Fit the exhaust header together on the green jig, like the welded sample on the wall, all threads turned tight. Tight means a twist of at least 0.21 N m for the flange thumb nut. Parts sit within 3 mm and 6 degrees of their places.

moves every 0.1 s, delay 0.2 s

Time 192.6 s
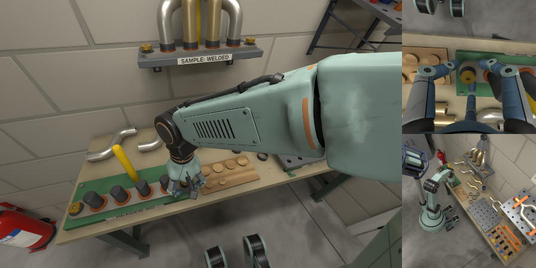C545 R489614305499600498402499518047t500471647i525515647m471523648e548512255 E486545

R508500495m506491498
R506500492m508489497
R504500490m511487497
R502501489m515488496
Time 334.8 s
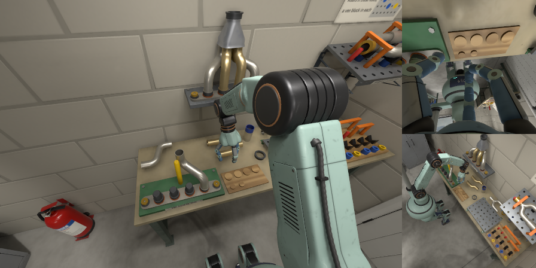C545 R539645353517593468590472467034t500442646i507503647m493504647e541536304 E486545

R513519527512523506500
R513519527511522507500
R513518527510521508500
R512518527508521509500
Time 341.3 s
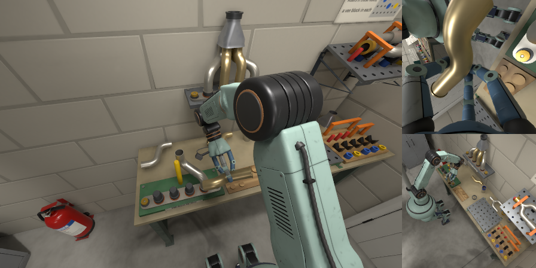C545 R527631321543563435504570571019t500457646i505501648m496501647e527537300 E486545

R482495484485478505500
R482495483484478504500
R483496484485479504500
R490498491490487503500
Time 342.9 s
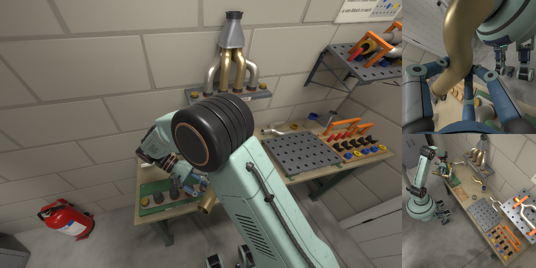C545 R506625303586534463458589484019t500457645i505501648m495502648e502543290 E486545

R484498495477480502500
R485498497477480501500
R487498500478481501500
R488499502477481501500
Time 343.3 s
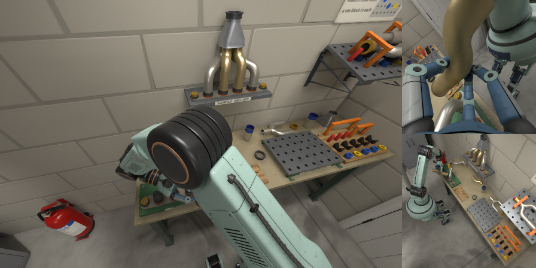C545 R499624301594527480466576444019t500457645i504501648m495502648e494546285 E486545

R490499505477481500500
R491499507477480499500
R492500509478480499500
R493500510479480498500
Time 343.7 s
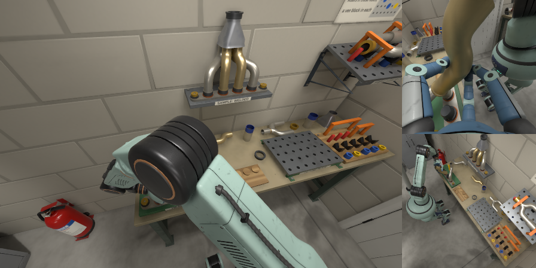C545 R494624303597524500487550414019t500457645i504501648m495502648e490547281 E486545

R494500512479481496500
R495501514480481494500
R495502515481481493500
R496502515482481492500
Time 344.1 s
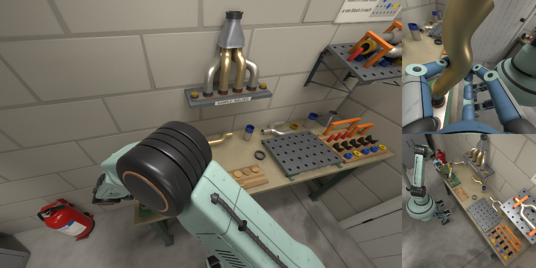C545 R491624309595523521517519403019t500457645i504501648m495501648e488547278 E486545

R497505516483481491500
R498507516485483491500
R499509511491489493500
R500508504497495497500
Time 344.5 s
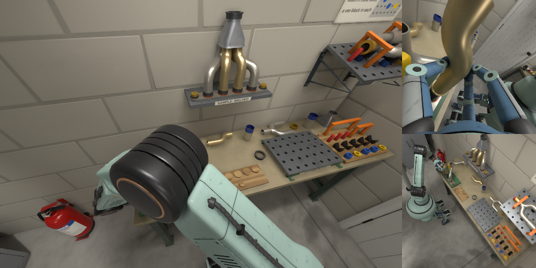C545 R489626317589519541544489411019t500457645i505501648m495501648e487547277 E486545

R500505501
hold
hold
hold
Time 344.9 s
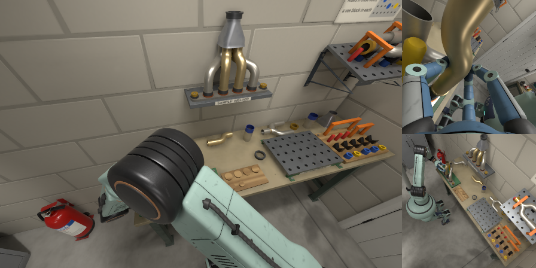C545 R489629319587517547550481415019t500457645i505501648m495501647e486549277 E486545

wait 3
R500502500502500500500
R501505500503500499500
R502508501503501498500
R502510501503501498500
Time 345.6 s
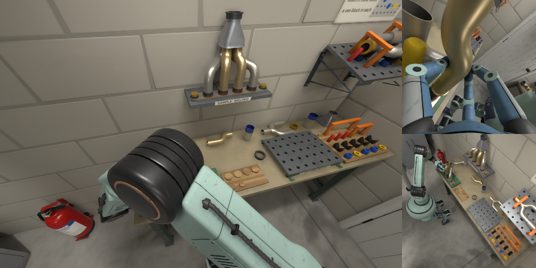C545 R489630319587516547550482415019t500457645i505501648m495501647e485550278 E486545

R501511500
R500511500
R500513500500499501500
R501516500500497500500
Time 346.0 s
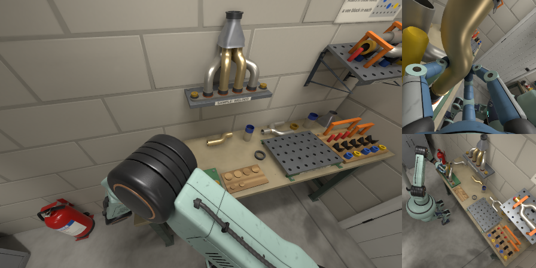C545 R490634319587513547548484414019t500457645i505501648m495501647e483555279 E486545

R501515500500497500500
R500513500500497501500
R500509500501497501500
R500504499501498500500
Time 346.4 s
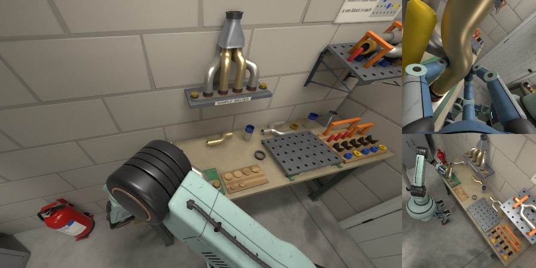C545 R490641319586513550551483416019t500457645i505501648m495501647e480558279 E486545

R501502499
hold
hold
hold
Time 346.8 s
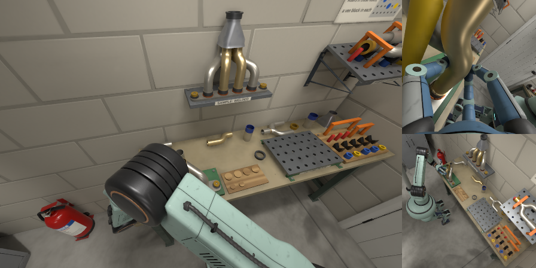C545 R490643319585513552553484417019t500457645i505501648m495501647e480559279 E486545

hold
Rt500484500i491496493m509496493
Rt500470498i502503499m498503499
Rt500470497
Rt500486498m499503500
Rt500507502
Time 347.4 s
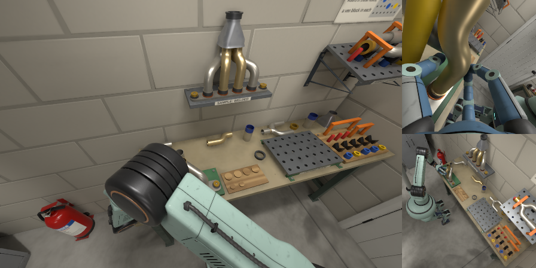C545 R490643319585513552553484417040t500431644i507502647m493503647e479559279 E486545

R499500501t500520503
hold
Rt500506501
Rt500497500
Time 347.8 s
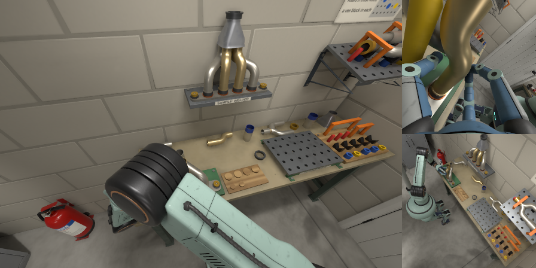C545 R490643319585513552553484417031t500446647i507504647m493504647e480559279 E486545

hold
Rt500497500
hold
R500500499
R497499495
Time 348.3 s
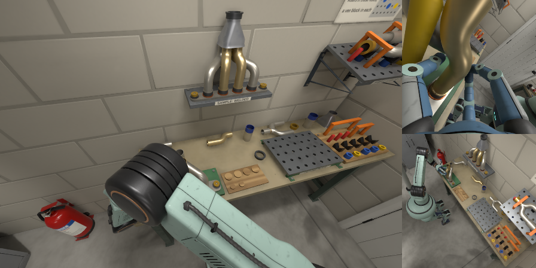C545 R490643319585513552553484417034t500442647i507504647m493504647e480559279 E486545

R493498490
R484497485
R478496484
R484497490
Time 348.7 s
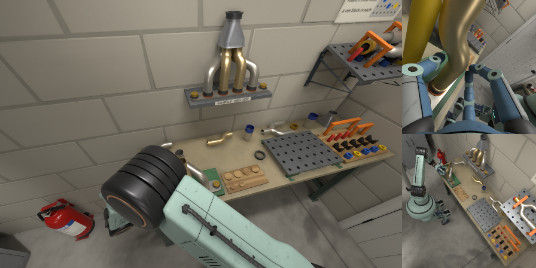C545 R486642315584513552553484417034t500442647i507504647m493504647e478559276 E486545

hold
R500500501499500500500
hold
R500500500
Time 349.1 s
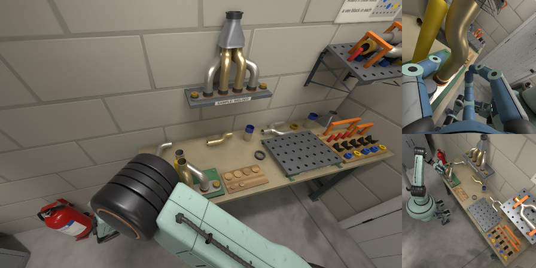C545 R482641313585513552553484417034t500442647i507504647m493504647e476560274 E486545

hold
hold
R499500497503502502500
R498500494507505504500
R496500489512510507500
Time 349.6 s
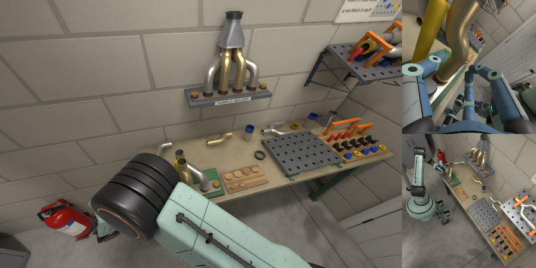C545 R482641312585514551553486416034t500442647i507504647m493504647e476560274 E486545

R494499486517514510500
R494499484520517511500
R495499483520517511500
R496499484521518510500
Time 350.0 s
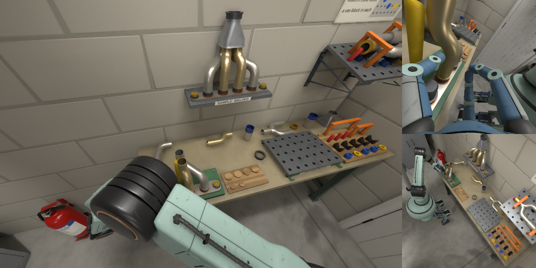C545 R480641306592515537536513407034t500442647i507504647m493504647e475563274 E486545

R497499485522518509500
R498499486522519508500
R499498487521519507500
R502498489520519507500
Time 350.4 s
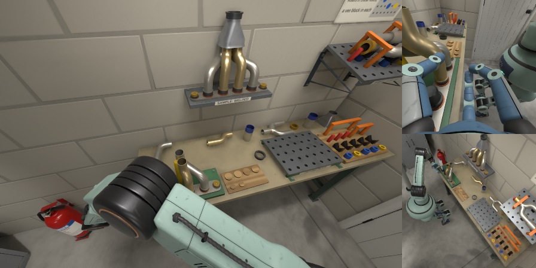C545 R479641299596520517506547412034t500442647i507504647m493504647e475563276 E486545

R504497490520518507500
R506497492520519507500
R507497494519520506500
R509496496517520506500
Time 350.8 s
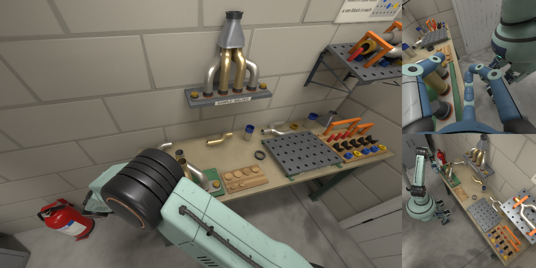C545 R481640294596529497477570433034t500442647i507504647m493504647e479560279 E486545

R512496497516520506500
R514496498516520506500
R515496500515520505500
R516496503514521505500
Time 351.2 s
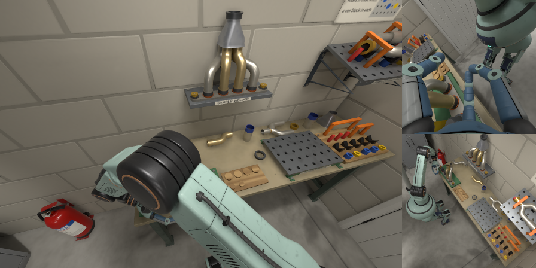C545 R485639291589540478454581463034t500442647i507504647m493504647e487552283 E486545

R518496504513521505500
R519496505513521505500
R520496506512521504500
R521496507511521504500
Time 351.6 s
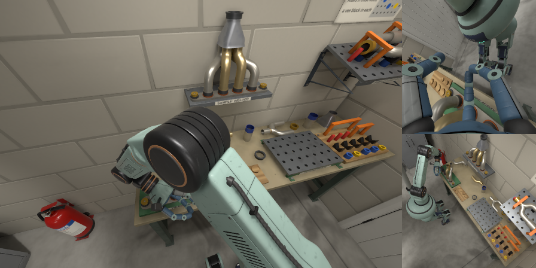C545 R493637292575553461441581497034t500442647i507504647m493504647e499542287 E486545

R521496508510521503500
R521496510509522503500
R521497511509523503500
R522498512509523502500
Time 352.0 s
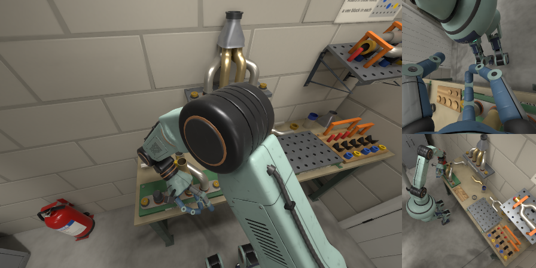C545 R502636295557564448442576530034t500442647i507504647m493504647e512534289 E486545

R522498513508523501500
R521498514507524501500
R520499515507524501500
R520500517507524500500
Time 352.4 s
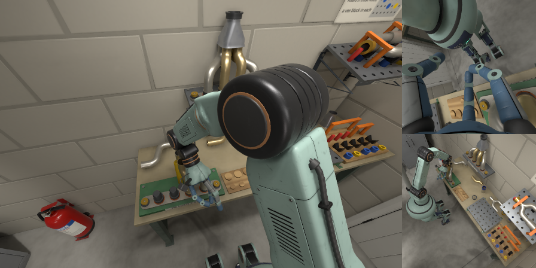C545 R510635301535572440456569558034t500442647i507504647m493504647e525529289 E486545

R519501517505523499500
R512501512503515499500
hold
hold
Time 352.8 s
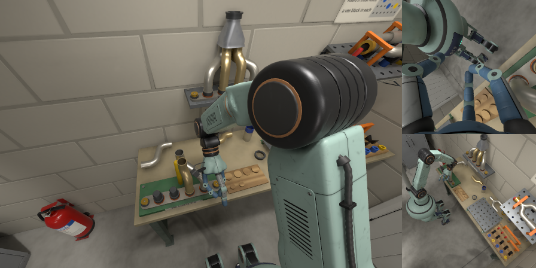C545 R517636307515577438478564573034t500442647i507504647m493504647e533527290 E486545

hold
R507502509502511499500
R514504519504522498500
R516505524504527498500
